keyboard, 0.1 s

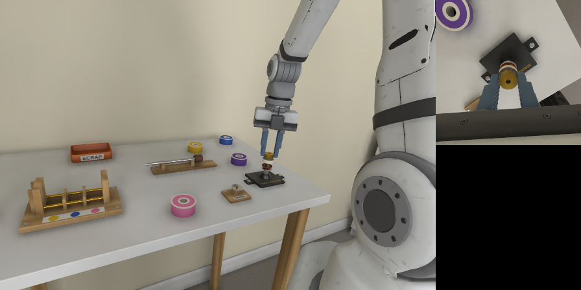R 168 236 636, 0 100 0, 99 0 -10, 25. Base. Camera 324, 3 34 94, 100 -9 0

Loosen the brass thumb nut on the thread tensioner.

> z15
